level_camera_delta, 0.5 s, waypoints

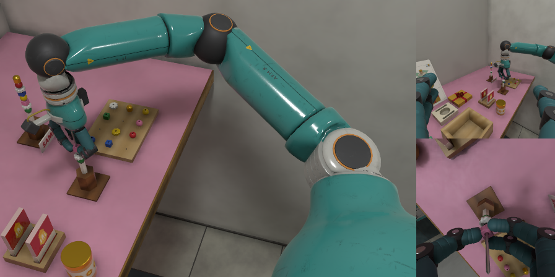R -260 739 654, 1 100 0, -71 1 70, 4, tips 0 -13 130, 12 11 131, -12 7 130. L -207 503 137, -35 7 93, 93 6 35, 126, tips 0 75 145, 12 -74 147, -12 -74 147. Base. Camera 1654, 0 73 68, 100 0 0

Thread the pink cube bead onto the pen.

R500510500500499500504t500498500i500502500m500503500 L500500500 B499500500
